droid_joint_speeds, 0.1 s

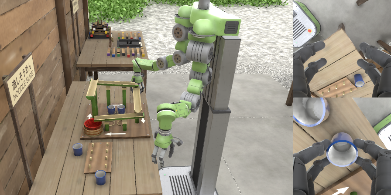R joints 51 -2 51 31 151 95 -39, 355 -538 66, 0 0 -100, -76 65 0, 40, tips 19 -28 146, 18 28 146, -18 30 146, -18 -29 146. L joints 55 -23 61 74 59 -147 -123, 289 495 227, 0 0 -100, 60 80 0, 62, tips 18 39 146, 18 -39 146, -18 -39 146, -18 39 146. Torso joints 815. Base. Camera 476 1486 1086, -9 -88 -47, -100 9 3

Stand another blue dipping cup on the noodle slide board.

[-0.01, -0.56, 0.73, 0.31, -0.30, 0.65, -0.28, 0.80, 0.000, 0.000, 0.000, 0.000, 0.000, 0.000, 0.000, 0.000, 0.000, 0.000, 0.000, 0.000, 0.00, 0.00, 0.00, 0.00, 0.00, 0.00, 0.00, 0.51, 0.000, 0.000, 0.000, 0.000, 0.000, 0.000, 0.000, 0.000, 0.000, 0.000, 0.000, 0.000, 0.000, 0.000, 0.000, 0.00]
